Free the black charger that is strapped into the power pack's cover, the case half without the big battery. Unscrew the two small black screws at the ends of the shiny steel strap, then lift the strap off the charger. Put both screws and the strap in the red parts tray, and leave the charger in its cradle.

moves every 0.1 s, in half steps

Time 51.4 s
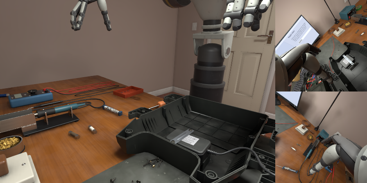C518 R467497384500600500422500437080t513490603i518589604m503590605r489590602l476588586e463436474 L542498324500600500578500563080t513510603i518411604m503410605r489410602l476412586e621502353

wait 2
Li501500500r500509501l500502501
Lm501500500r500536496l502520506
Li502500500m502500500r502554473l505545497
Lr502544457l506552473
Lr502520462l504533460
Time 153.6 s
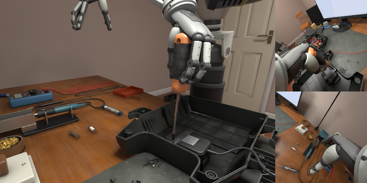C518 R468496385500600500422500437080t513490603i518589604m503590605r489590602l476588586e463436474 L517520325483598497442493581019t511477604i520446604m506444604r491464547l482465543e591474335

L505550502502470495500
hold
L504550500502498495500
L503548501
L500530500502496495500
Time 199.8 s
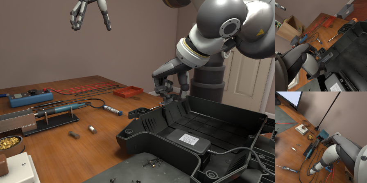C518 R467497384500600500422500437080t513490603i518589604m503590605r489590602l476588586e463436474 L517540348501600499568499427004t515473590i516451592m505462554r492465548l482466544e606499348

L468502610499498498500
L468500609
L468502609499498498500
L468502609499498498500
L468502609499498498500
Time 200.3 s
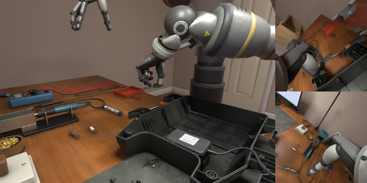C518 R467497385500600500422500437080t513490603i518589604m503590605r489590602l476588586e463436474 L509540378502600497569497428004t515473590i516451592m505462554r492465548l482466544e599506356

L468502609t500497499i500505497r500499500
L468502609497498499500
L467502607
L467502607499498498500
L469504608499496498500
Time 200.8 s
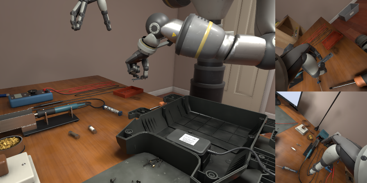C518 R467497385500600500422500437080t513490603i518589604m503590605r489590602l476588586e463436474 L501541405504600496570495429004t515474591i515452591m505462554r492465549l482466544e585513368

L469506608
L468514606
L469530601497498499500
L475548587
L480564565
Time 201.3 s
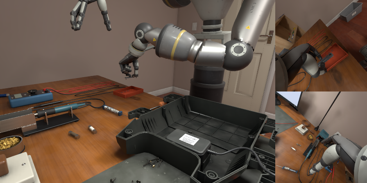C518 R467497385500600500422500437080t513490603i518589604m503590605r489590602l476588586e463436474 L492548435505600494572492431004t515474591i515452591m505462554r492465549l482466544e573517385

L487566546
L491556533
L494536520
L497516508
hold
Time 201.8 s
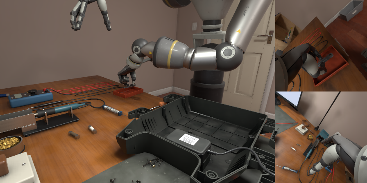C518 R467497385500600500422500437080t513490603i518589604m503590605r489590602l476588586e463436474 L490560443505600494572492431004t515474591i515452591m505462554r492465549l482466544e572519393

hold
hold
hold
L500512500
L498522501
L498526501
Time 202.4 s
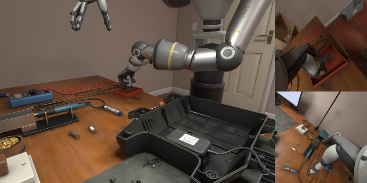C518 R467497385500600500422500437080t513490603i518589604m503590605r489590602l476588586e463436474 L489563443505600495572493431004t515474591i515452591m505462554r492465549l482466544e572519393

L497524499
L500520500
L500514500
L500510500
L500508500
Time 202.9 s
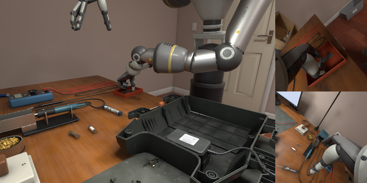C518 R467497385500600500422500437080t513490603i518589604m503590605r489590602l476588586e463436474 L489567443505600495572493431004t515474591i515452591m505462554r492465549l482466544e572519394

hold
L502506499
hold
hold
Lt500498499i500502499
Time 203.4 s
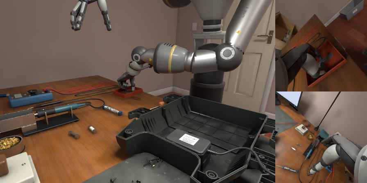C518 R467497385500600500422500437080t513490603i518589604m503590605r489590602l476588586e463436474 L489567443504600495572493431004t514474591i515452591m505462554r492465549l482466544e572519394

Lt501500500i500501500
Lt500501500i500499500
hold
Lt500502500i500498500
Lt500503500i500497500
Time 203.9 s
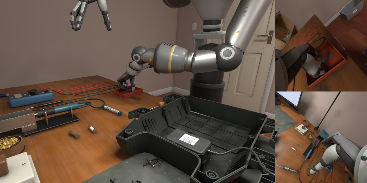C518 R467497385500600500422500437080t513490603i518589604m503590605r489590602l476588586e463436474 L489567443504600495572493431004t515474591i515452591m505462554r492465549l482466544e572519394

Lt500508501i499493500
Lt499510501i498488500m500501504r500500502l500501503
Lt499511500i498487500m500500505
Lt499511499i498485501m500500505r500503503
Lt499513500i498485502m500499503r500502503
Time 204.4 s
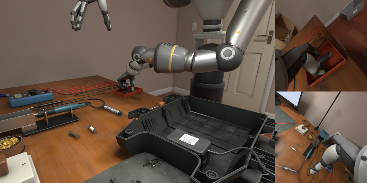C518 R468497385500600500422500437080t513490603i518589604m503590605r489590602l476588586e463436474 L489566443504600496572494431005t515473588i515449588m505463559r492466551l482467547e572519394

Lt499514501i498484503m500500502r500501503l500500501
Lt499513502i498488503m500501503r500500504l501500503
Lt499508503i498493504
Lt499508502i499497502m500500501r500500501
Lt499506502i499499502m500500498r500500498l500500498
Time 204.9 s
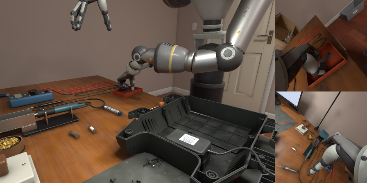C518 R468497385500600500422500437080t513490603i518589604m503590605r489590602l476588586e463436474 L489566443503600496572495431005t514474589i515448589m505464561r492467555l482467550e573519394

Lt500504501i500499501m500500497
L504508498r500500497
L504500498i500497502m500500497l500500498
L502486499i499496501r500500498
L502468499i499496501r500499499l500499499
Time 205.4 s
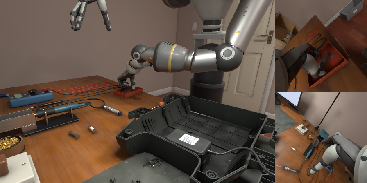C518 R467497385500600500422500437080t513490603i518589604m503590605r489590602l476588586e463436474 L489564443505600495572493431008t515476589i515446590m505464557r492467552l482467546e572519394

L504446500i499497501m500500501
L514426502t500502501i500497501m500500505r500499503l500500503
L520420504r500500504
L522428505l500500502
L517450503l500500501
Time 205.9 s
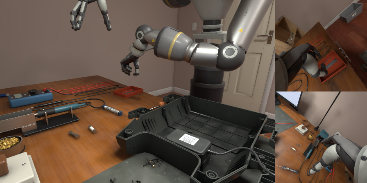C518 R467497385500600500422500437080t513490603i518589604m503590605r489590602l476588586e463436474 L493547444505600495572493431012t515478590i515443591m505464562r492466555l482467549e572518390

L509478500
L503496501l501501501
hold
hold
hold
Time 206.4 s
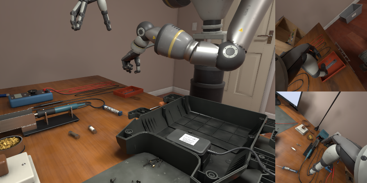C518 R467497385500600500422500437080t513490603i518589604m503590605r489590602l476588586e463436474 L494544444505600495572493431013t515478590i515443591m505464562r492466555l482468550e572518390

hold
hold
hold
hold
hold
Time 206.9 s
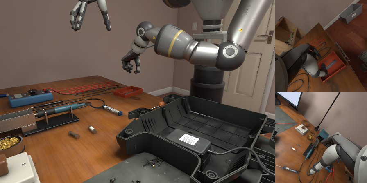C518 R467497385500600500422500437080t513490603i518589604m503590605r489590602l476588586e463436474 L494544444505600495572493431013t515478590i515443591m505464562r492466555l483468550e572518390

done
